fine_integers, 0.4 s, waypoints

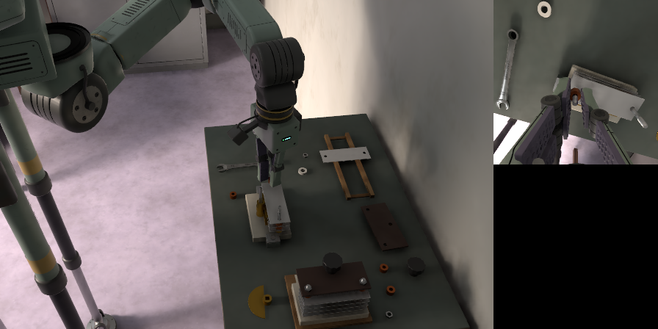R 549 -184 855, 0 0 -100, 10 -100 0, 12. Base. Camera 260 -808 1528, 26 68 -69, 93 -36 -1
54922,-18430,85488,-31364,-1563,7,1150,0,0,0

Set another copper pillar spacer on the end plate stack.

54906,-18436,84524,-31375,-1563,12,895,-19,2,0
